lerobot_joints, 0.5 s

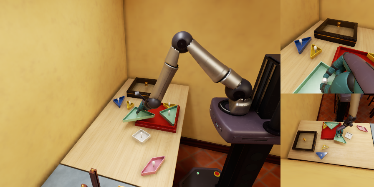R joints 17 54 9 106 72 -45 19, 562 -201 104, 54 -11 -83, -19 -98 0, 4, tips 15 32 125, 16 57 125, 6 45 63, -10 42 56, -22 42 51. Torso joints 756. Base. Camera 479 767 834, 6 -85 -52, -100 -6 -2
{"j1.pos": 16.7, "j2.pos": 54.4, "j3.pos": 8.9, "j4.pos": 106.0, "j5.pos": 71.9, "j6.pos": -45.5, "j7.pos": 18.9, "grip.pos": 4, "thumb_x.pos": 14.8, "thumb_y.pos": 32.4, "thumb_z.pos": 124.6, "index_x.pos": 15.9, "index_y.pos": 57.4, "index_z.pos": 125.3, "middle_x.pos": 6.4, "middle_y.pos": 45.2, "middle_z.pos": 63.1, "ring_x.pos": -10.0, "ring_y.pos": 42.2, "ring_z.pos": 56.1, "little_x.pos": -21.8, "little_y.pos": 41.6, "little_z.pos": 50.7, "t1.pos": 756.3, "forward.pos": 0.0, "left.pos": 0.0, "turn_left.pos": 0.0}

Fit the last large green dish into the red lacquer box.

{"j1.pos": 15.4, "j2.pos": 53.0, "j3.pos": 10.8, "j4.pos": 114.2, "j5.pos": 89.1, "j6.pos": -55.7, "j7.pos": 29.5, "grip.pos": 0, "thumb_x.pos": 17.2, "thumb_y.pos": 44.2, "thumb_z.pos": 121.5, "index_x.pos": 17.5, "index_y.pos": 46.6, "index_z.pos": 121.6, "middle_x.pos": 6.4, "middle_y.pos": 45.3, "middle_z.pos": 63.1, "ring_x.pos": -9.9, "ring_y.pos": 42.2, "ring_z.pos": 56.1, "little_x.pos": -21.3, "little_y.pos": 41.4, "little_z.pos": 50.9, "t1.pos": 756.4, "forward.pos": -0.1, "left.pos": -0.2, "turn_left.pos": 0.0}
